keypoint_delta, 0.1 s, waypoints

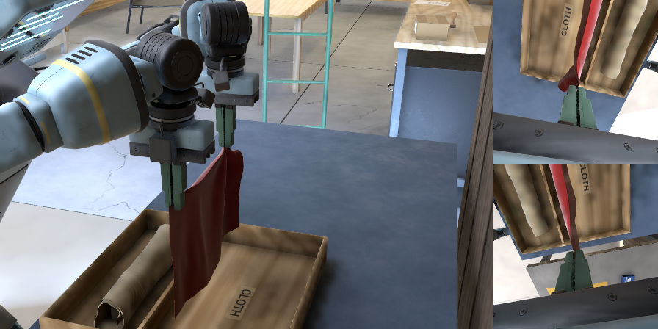R -100 424 835, 1 100 1, 96 0 -28, 2. L -33 422 1072, 1 100 0, -96 1 27, 1. Base. Camera 1497, 0 40 92, 100 -1 0

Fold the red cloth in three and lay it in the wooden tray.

R501527515504501499496501501 L510527515494500501502501498 B500500500
